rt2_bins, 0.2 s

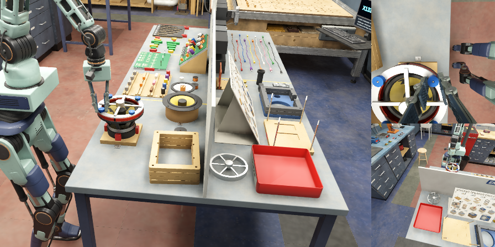R 363 -78 171, 1 0 -100, -97 -24 -1, 23. Base. Camera 739 -1230 831, -3 85 -53, 100 6 4

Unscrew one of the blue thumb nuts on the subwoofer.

0 128 128 128 126 128 216 220 128 128 128
